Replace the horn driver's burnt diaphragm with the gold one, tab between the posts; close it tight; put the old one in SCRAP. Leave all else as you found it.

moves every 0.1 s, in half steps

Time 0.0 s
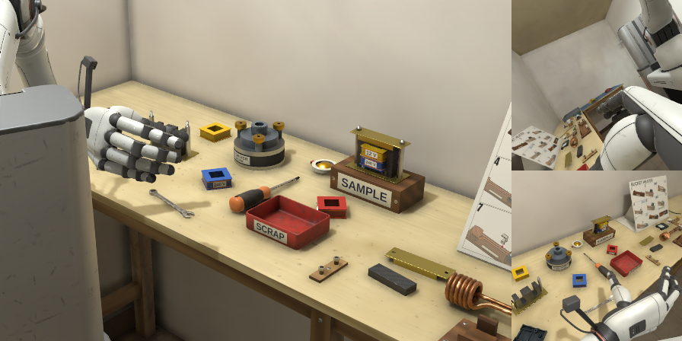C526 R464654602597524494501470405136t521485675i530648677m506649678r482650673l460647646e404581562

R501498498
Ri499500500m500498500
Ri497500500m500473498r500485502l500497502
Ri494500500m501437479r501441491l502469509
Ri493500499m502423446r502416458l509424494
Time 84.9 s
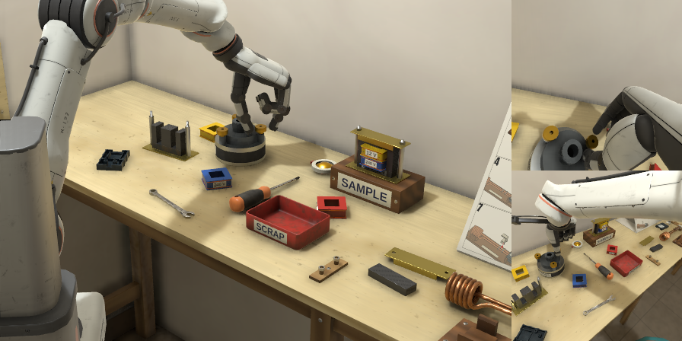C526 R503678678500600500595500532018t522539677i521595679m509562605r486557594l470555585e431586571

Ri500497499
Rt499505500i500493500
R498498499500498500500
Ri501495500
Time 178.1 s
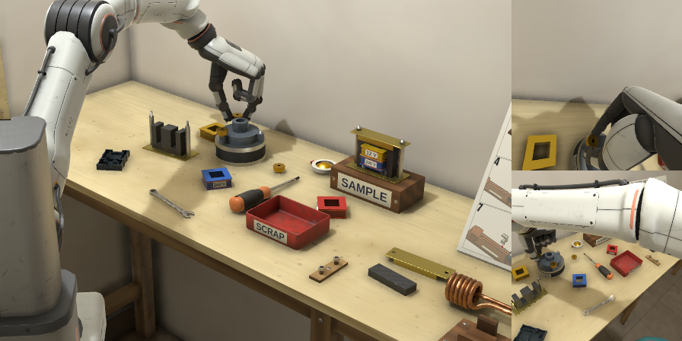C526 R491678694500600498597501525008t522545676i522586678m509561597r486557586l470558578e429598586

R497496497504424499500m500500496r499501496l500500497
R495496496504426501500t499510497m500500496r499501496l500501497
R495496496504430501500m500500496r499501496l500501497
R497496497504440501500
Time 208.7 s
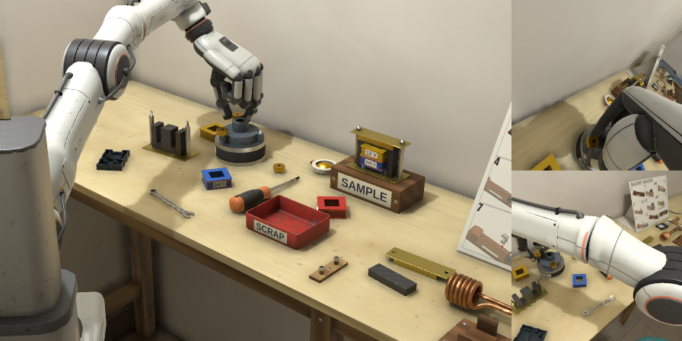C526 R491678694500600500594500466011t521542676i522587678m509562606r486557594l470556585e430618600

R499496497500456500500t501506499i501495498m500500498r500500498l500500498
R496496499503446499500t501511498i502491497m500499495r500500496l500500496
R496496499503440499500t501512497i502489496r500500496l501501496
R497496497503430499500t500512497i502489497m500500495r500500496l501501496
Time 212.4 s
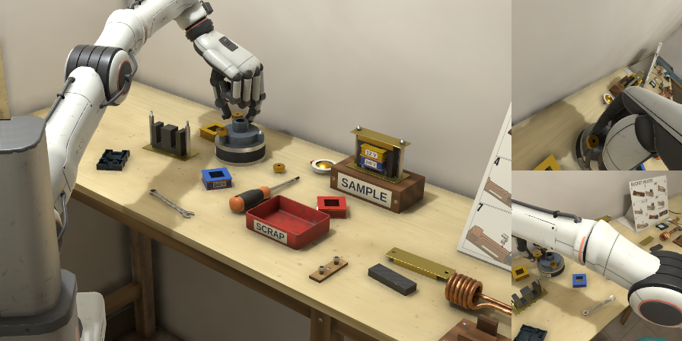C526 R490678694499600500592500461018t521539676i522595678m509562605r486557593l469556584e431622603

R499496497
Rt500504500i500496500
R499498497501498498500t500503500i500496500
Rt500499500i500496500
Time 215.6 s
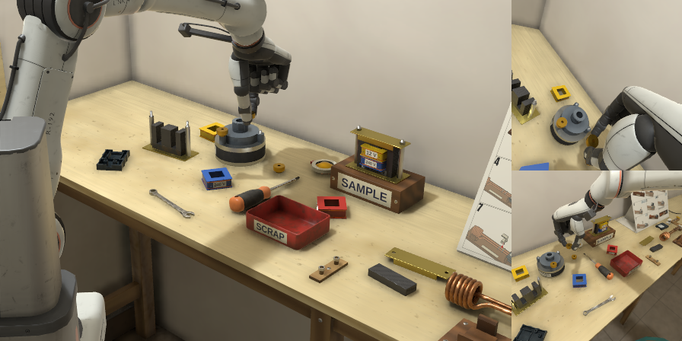C526 R498665661500600501527499596009t521544676i523586678m509563589r486560579l469559572e430576550

R520530418497480501500
R515562440497486501500
R508588469
R504596489497498501500
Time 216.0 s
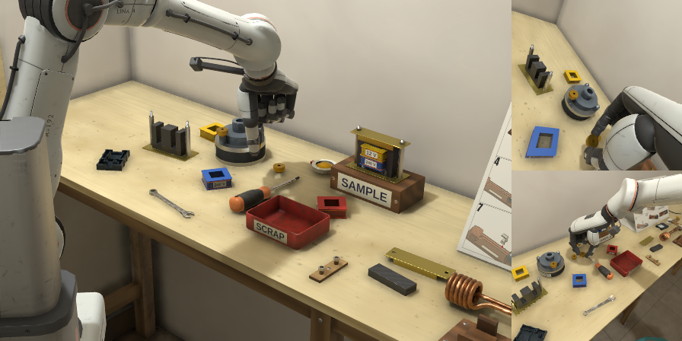C526 R500679650499600500518500598009t521544676i523586678m509563589r486560579l469559572e432576547

R499586497
R498568499
R498548499
R498532499
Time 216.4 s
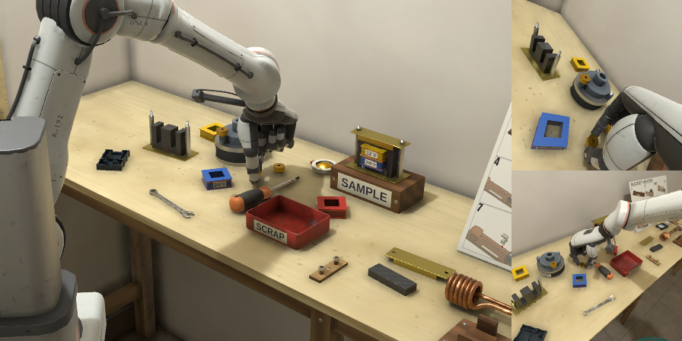C526 R500693650499600500518501598009t521544676i523586678m509563589r486560579l469559572e436578551

R499512497
hold
Rt502511497i501489497m500501500r500501500
hold
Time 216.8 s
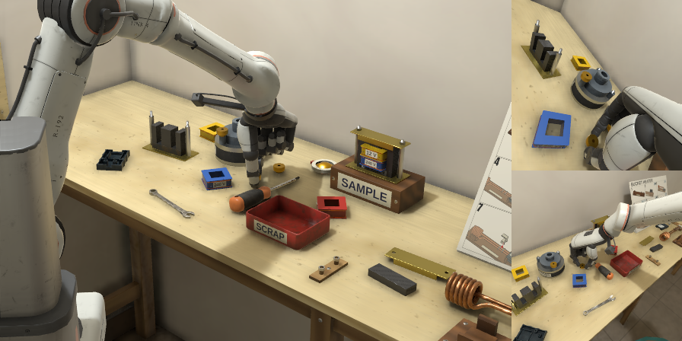C526 R500694650499600500518500598009t522544676i522586678m509564589r486560580l469559572e437579552

hold
hold
R500500500
R499500502
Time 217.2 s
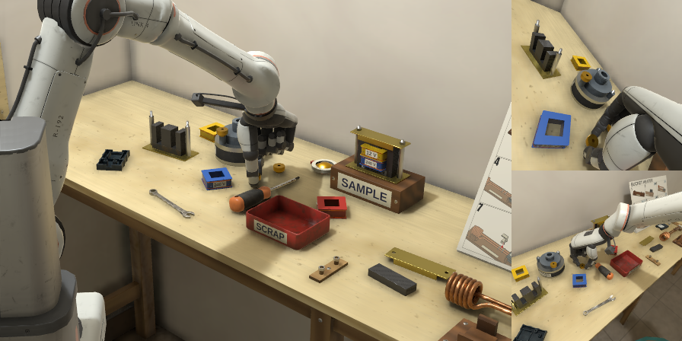C526 R500694650499600500518500598010t522544676i522586678m509564588r486561580l469559572e437579552

hold
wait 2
Rt500506499i501495499
Rt500499500i500499500
Ri500501500
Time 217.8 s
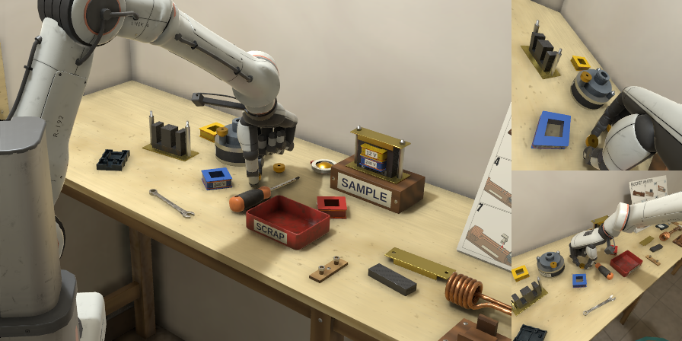C526 R500694650499600500518500598011t522543676i522586678m509564588r486561580l469559572e437579552

Rt500499500i500502500
Rt500499500i499503500
Rt500498500i499503500
Rt500493500i499509500m500497504r500500504l501498504
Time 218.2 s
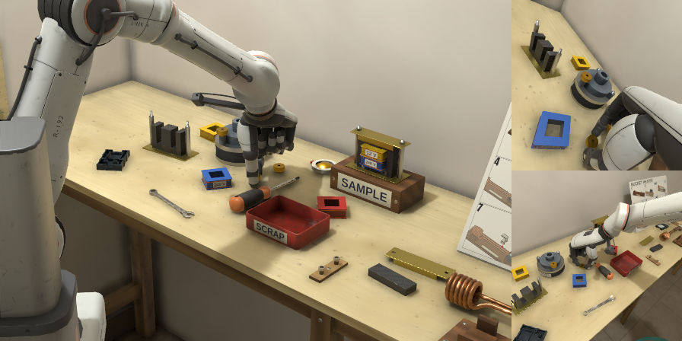C526 R500694650499600500518500598013t522542676i522588678m509564589r486561580l469559572e437579552

Rt499492500i499511500m500499505r500499506l500498504
Rt499492500i499510500m500498510r500495507l501497508
Rt499494500i500507500m500500506r500498508l500499505
Rm500497507r499501505l500500504
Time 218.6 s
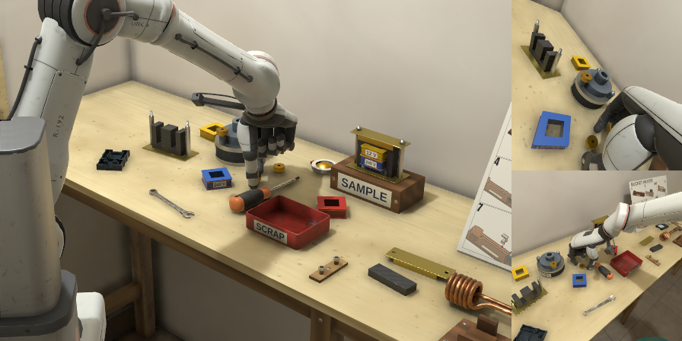C526 R500694650499600500518500598025t521534676i521599678m510562598r486557588l469556580e437579552

Rt500501500i500501500m499500508r500500506l501499505
R501490498t501508499i501494499m499501505r500499502l501499503
R501472498t501513498i501489498m500502498r500500497l501500498
R498450499t501513498i502487498m500500495r500500496l501501496
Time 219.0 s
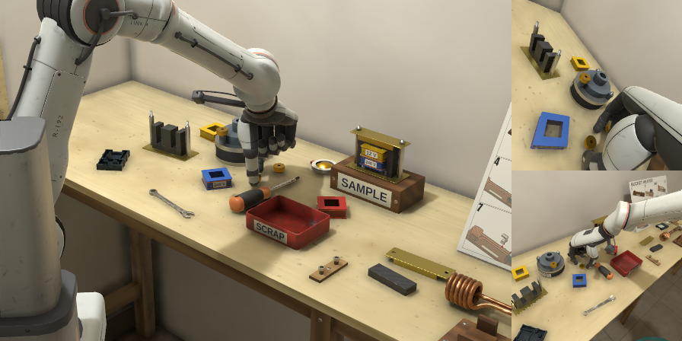C526 R501692650500600500518500598018t522540675i522595677m509562603r486557592l470556583e436578551

R496430499i501492499m500500495r500500496
R497416501t499492502i499507502m500500505r500499505l500499504
R497406503t499490502i498508502r500500503l500498504
R483420520500500500500r500500503l500500503
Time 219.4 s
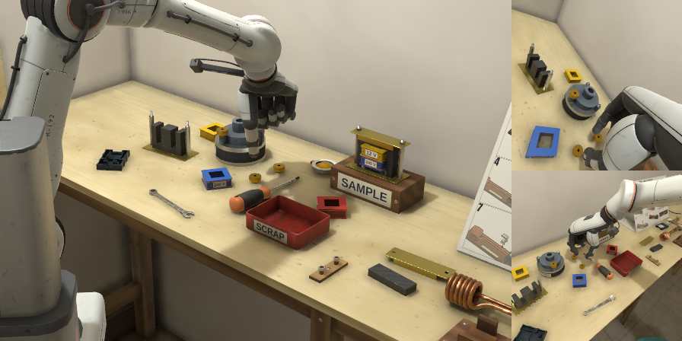C526 R500675651500600500518500598018t521540676i522596678m509561603r486557592l470555583e431576547

R463446545i499500500r500500501l500500501
R448474565
R445492575500502500500r500500501
R446498573
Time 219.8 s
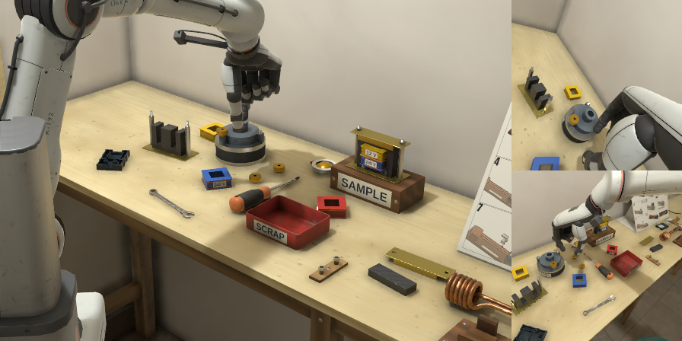C526 R491667664500600500519500598021t521537676i521597678m509561605r486557593l469555584e429576550

R450498566502502501500
R464504547
R480516525
R494520506
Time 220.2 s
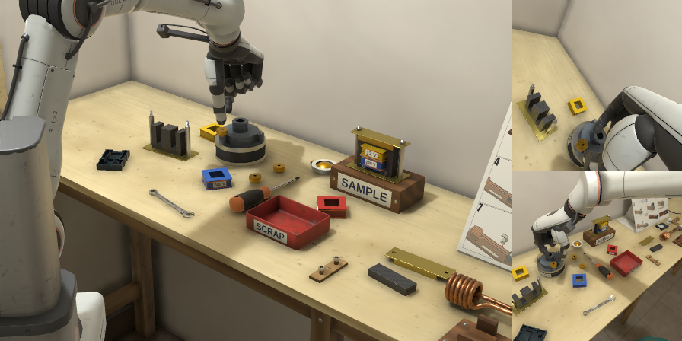C526 R483669675500600499520501598021t521537676i521596678m509561605r486557593l469555584e429578556

R498510499
hold
hold
hold
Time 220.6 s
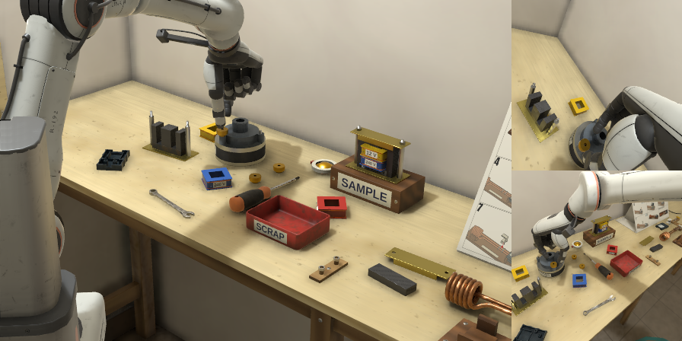C526 R483671675500600500520500598021t521537676i521596678m509561605r486557593l469555584e429578556

hold
hold
hold
R499496497
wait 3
R498508499i500499500
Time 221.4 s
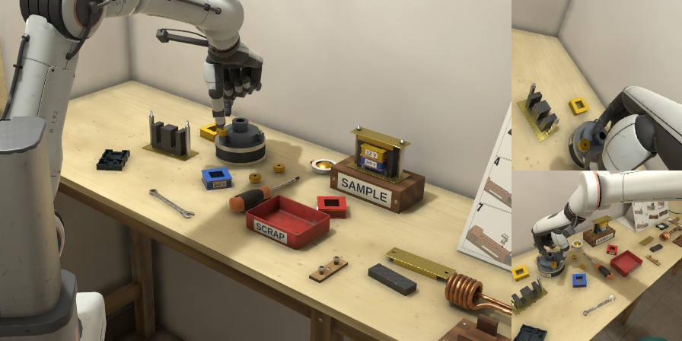C526 R483671675500600500520500598021t521537676i521596678m509561605r486557593l469555584e429578556

R496518499t501505499i501495499m500500499r500500499l501501499
R496524499t500501500i500499500m500500501r500500501l501500500
R498520499t500504499i500496499m500500499r500500499l501500499
R499520497t500507499i500493499m500500496r500500496l500500496
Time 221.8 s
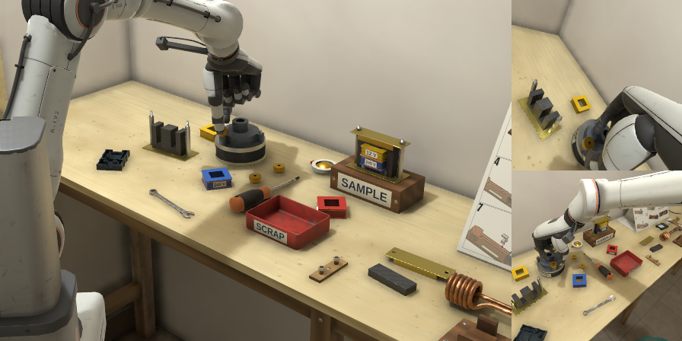C526 R483675675500600500520500598017t522539676i522594678m509561605r486557593l470555584e430579557

R499518497t500499501i500500501m499501501r500500501l500500501
R499510497t500500501i500500501m499500502r500500501l500500501
Rt499495501i499504501r500500503l500500503
Rt500498500m500500501
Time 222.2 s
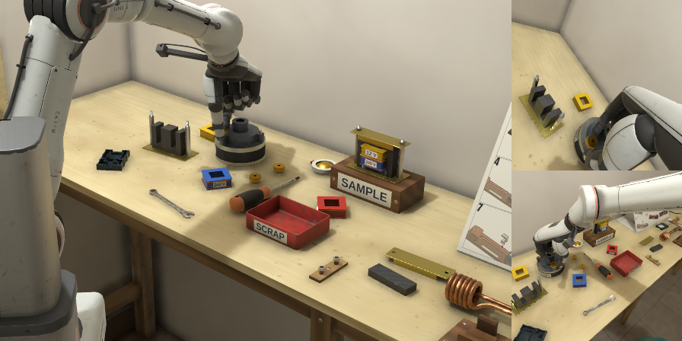C526 R482678675500600500520500598017t521540676i522594678m509561605r486557593l470555584e430579558

hold
Rt500503500i500497500
Rt500504500i500494500
R498498499t500504500
R498498499500498500500t500504500i500494500
